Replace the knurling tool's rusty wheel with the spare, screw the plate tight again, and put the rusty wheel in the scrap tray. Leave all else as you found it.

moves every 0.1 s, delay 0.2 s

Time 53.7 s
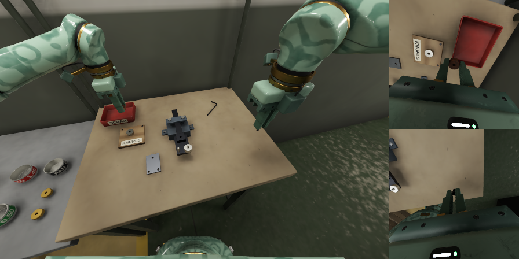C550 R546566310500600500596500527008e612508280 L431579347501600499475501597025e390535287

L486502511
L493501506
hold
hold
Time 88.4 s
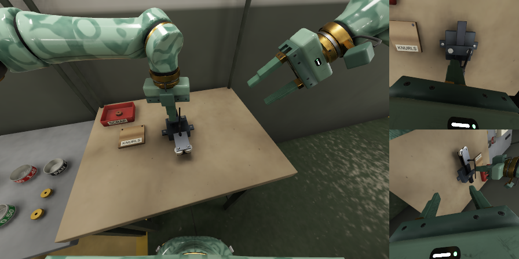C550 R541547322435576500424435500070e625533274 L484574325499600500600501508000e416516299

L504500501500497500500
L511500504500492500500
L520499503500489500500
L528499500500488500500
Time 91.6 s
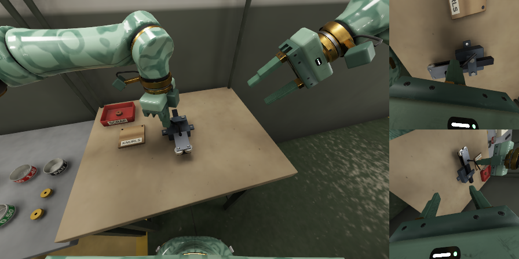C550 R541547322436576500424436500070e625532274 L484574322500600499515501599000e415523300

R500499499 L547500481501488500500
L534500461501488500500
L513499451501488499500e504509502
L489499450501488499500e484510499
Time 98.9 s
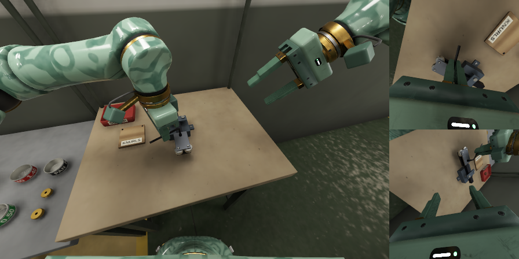C550 R541547322435576500424435500070e625533274 L480574307500600499454501589004e409529299

L497501514501528500500
L499501514501528499500
L500501514502528499500
L502501515502528499500
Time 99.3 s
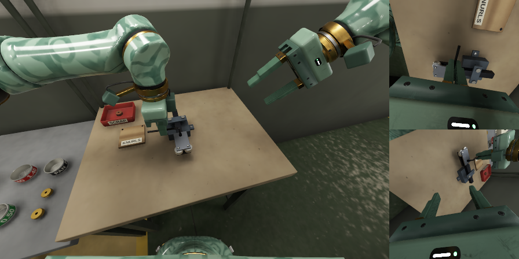C549 R541547322435576500424435500070e625533275 L479574312500600498495502600004e408525298

L503501514501527499500
L504501514501526499500
L506501514502526499500
L507501513502525499500
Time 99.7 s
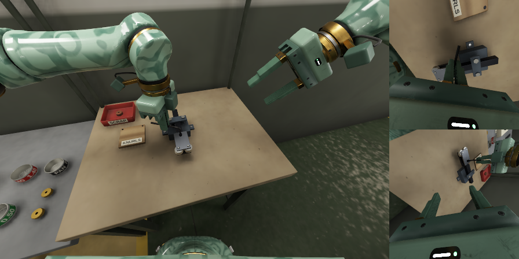C549 R541547322435576500424435500070e625533275 L480574317499600498534502594004e410523299

L508501512501524499500
L509501511501523499500e507501503
L509501510502522498500
L510501510501521498500
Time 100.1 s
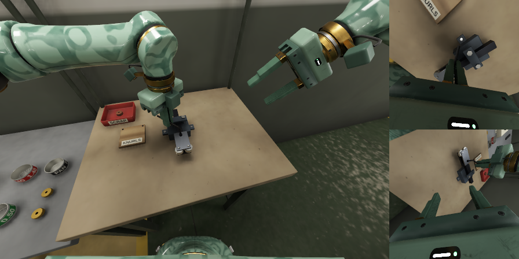C549 R541547322436576500424436500070e625533275 L482574321498600498564502576004e414521300

L510501509501519498500
L510501507501516498500
L508501506501510498500
hold
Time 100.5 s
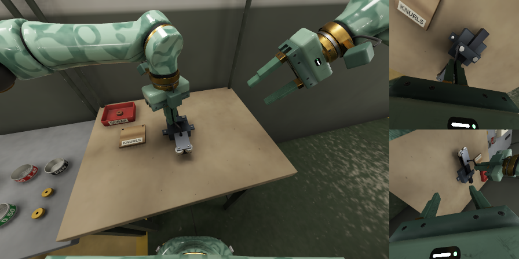C549 R541547322436576500424436500070e625533275 L484574323499600499582502557004e416520301

hold
L501501501501494499500
R500501501500500500496 L497501498501488499500
R493500499 L496501498501489499500
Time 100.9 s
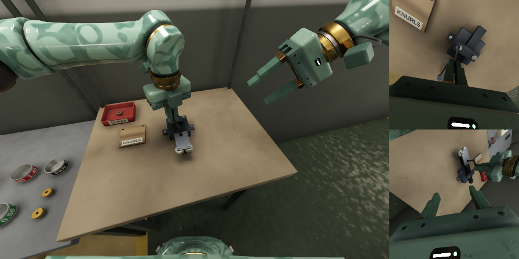C549 R541547322436576500424436500070e625533275 L484574323499600499581501558004e416520300

R482499496500500500491 L497501498501492500500
R471499494 L498498499
R462500492500500500489 L499494500
R454500490e481495521 L500486500500499500500
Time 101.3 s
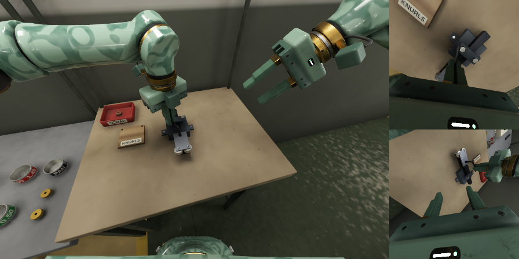C550 R534547320436577500423436500057e622532278 L483574322500600500574500567004e414521300

R450499489500499501493 L501481498500501498500
R454499489 L509480492501510488500
R463499492501500500497 L518480486503519477500
R473499494 L525483481506525469500
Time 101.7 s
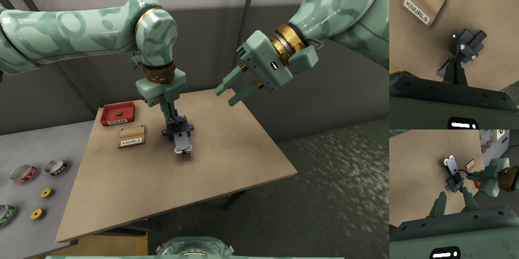C550 R514547316436576499424436500039e612530288 L484567320507600500578494562004e411519298

R482499495 L528485478510529464500
R491500498 L528486478513528463500
L525486480515524465500
L519488484513517473500
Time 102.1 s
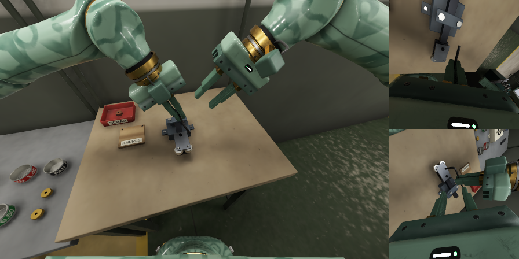C550 R505547314436577500423436500036e606529292 L496560312554584501581447524004e398534293

R501499499 L512492489510511482500
L506496494505505491500
L502499498
hold
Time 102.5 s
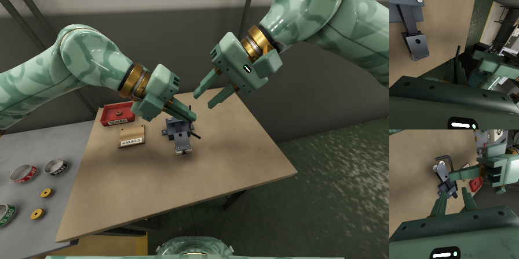C550 R505547314436577500423436500036e606529292 L501556307576565500565424500004e393545289

L500500499500501500500
hold
hold
R494505499500500500491
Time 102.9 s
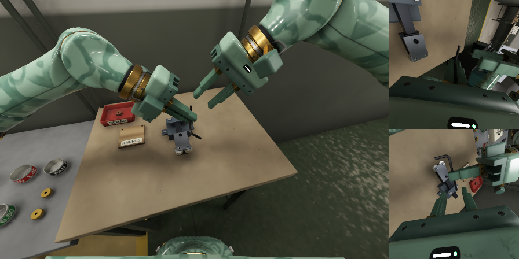C550 R505547314436577500423436500036e606529292 L501556307576565500565424500004e393545289

R487510498500501501486
R485512498
R487512498
R490510499500500500500
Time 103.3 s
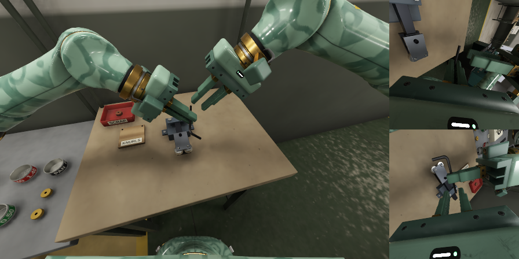C550 R501551313435576500424435500022e604531294 L501556307576565500565424500004e393545289

R492508499
R495505499
hold
hold
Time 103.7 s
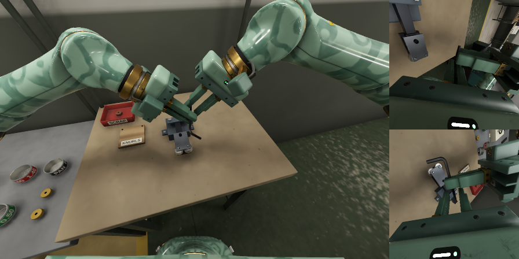C550 R497555313435576500424435500022e601533296 L501556307576565500565424500004e393545289

R501499500500500500478
hold
hold
hold
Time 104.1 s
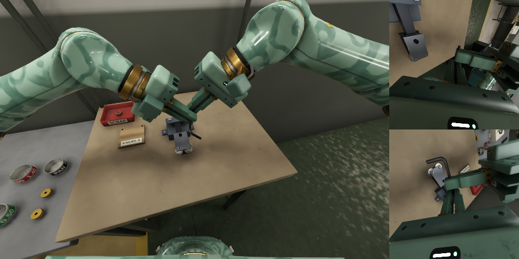C550 R497555313435576500424435500004e601533296 L501556307576565500565424500004e393545289

hold
hold
L500500499500499500520
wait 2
L500499500
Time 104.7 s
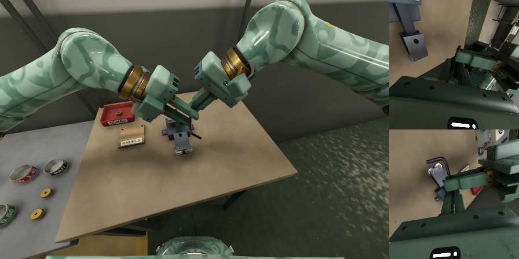C550 R497555313435576500424435500004e601533296 L501556307576565500565424501024e393545289

L497496500
L492492499
R501501502503496499500 L484486499
R503503507509489496500 L477480499
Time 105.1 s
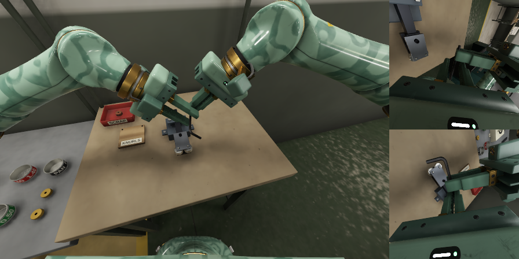C550 R497555313435576500424435500004e601533296 L500555307576565500565424501024e392544288

R506505513515480493500 L470476496500501500527
R508508519520472490500 L465474490
R510509523523466488500 L466475486500500500540
R511509524523463487500 L471479486500500500540
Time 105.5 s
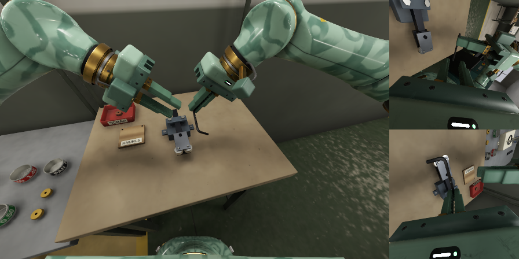C550 R500557319443582499423446466004e598530297 L487545305576565500565424500024e383540281

R512509524521462488500 L479484488500500500540
R512510525520460488500 L485489491500500500540
R512510525518459488500 L491494495500500500516
R511509524516458488500
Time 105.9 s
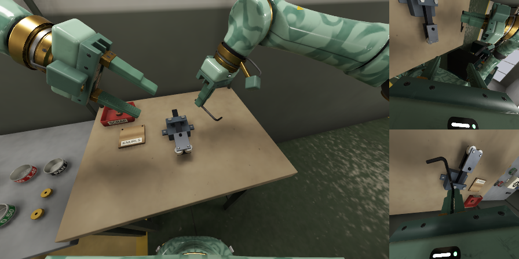C550 R505562330459591499452478415004e592523299 L477538300576565501565424500078e377537273

R511508524514457488500
R512508524513457488500
R512508524511457488500 L500499499
R511509523508456488500
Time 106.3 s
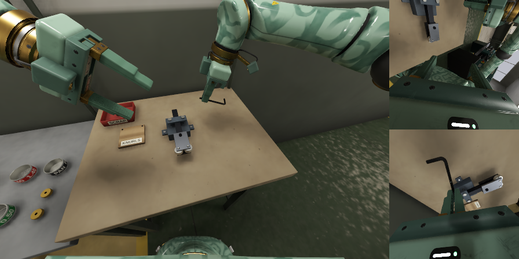C550 R509566341477597499513502401004e582518301 L476538299576565500565424500080e376537272

R510511521506456488500
R510513518504455488500
R508519515502464490500
R506530513501481494500
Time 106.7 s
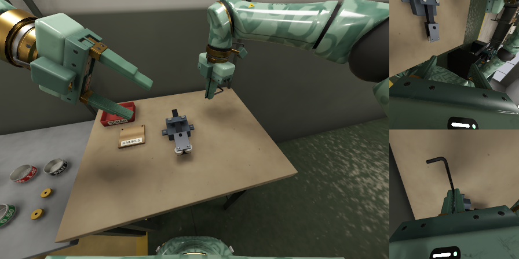C550 R514571351495600499572503431004e570516303 L476537299576565500565424500080e376537272

R504538509501493498500
R502539504
R501533500
R500525499
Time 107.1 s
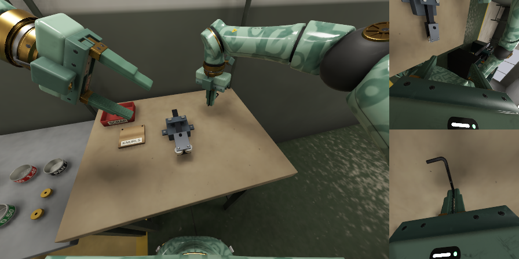C550 R515586355500600500583500444004e567523305 L476537299576565500565424500080e376537272

R500516499
R500510499
R500506499
hold
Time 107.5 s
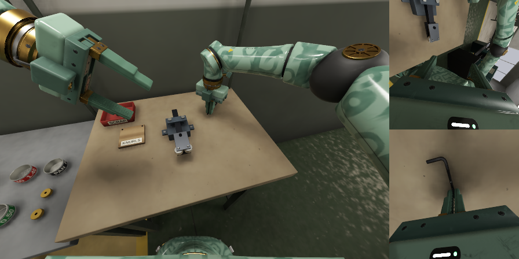C550 R516595355500600500583500444004e567528305 L476537299576565500565424500080e376537272

hold
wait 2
R500500499500500500520
hold
hold
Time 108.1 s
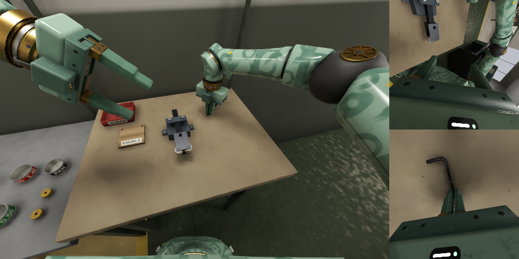C550 R515595355500600500583500444009e567529306 L476538299576565500565424500080e376537272

hold
R500496500
R500488500
R500477498500500500506
R500468496
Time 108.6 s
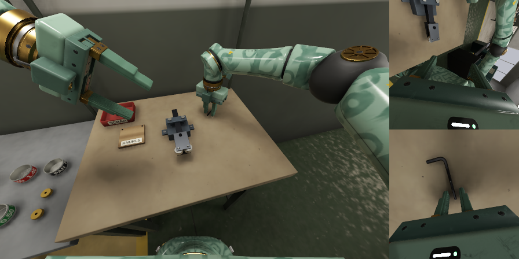C550 R516594355500600500583500444024e567527305 L476537299576565500565424500080e376537272

R500461491500500500530
R499456485
R500456483500500500517
R500462484
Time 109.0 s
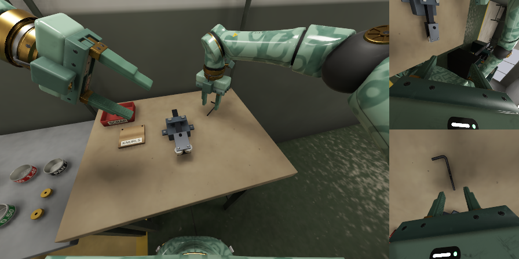C550 R515579352500600500583500444056e570517303 L476537299576565500565424500080e376537272

R500472487500500500507
R500481491
R500489495499500500500
R500495497
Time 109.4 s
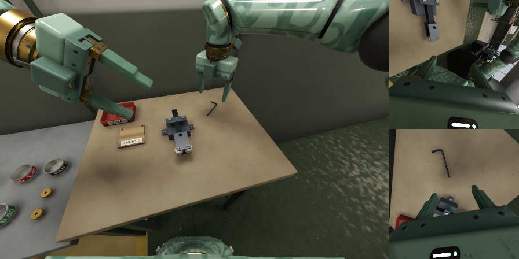C550 R516565346500600501583501444080e572509300 L476537299576564500564424500080e376537272

hold
hold
R500500500
hold
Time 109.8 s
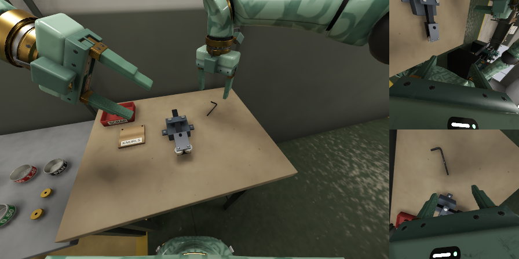C550 R516563345500600500583500444080e572508300 L476537299576565500565424500080e376537272

hold
hold
hold
hold
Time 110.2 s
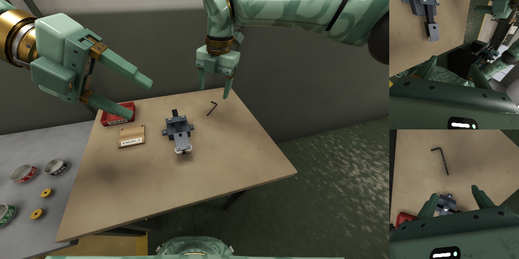C550 R515563345500600500583500444080e572508300 L476537299576565500565424500080e376537272

hold
hold
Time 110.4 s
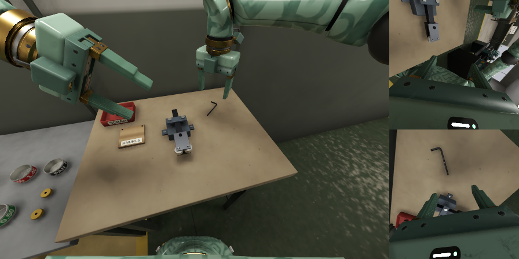C550 R515563345500600500583500444080e572508300 L476537299576565500565424500080e376537272

hold
hold
hold
hold
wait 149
done
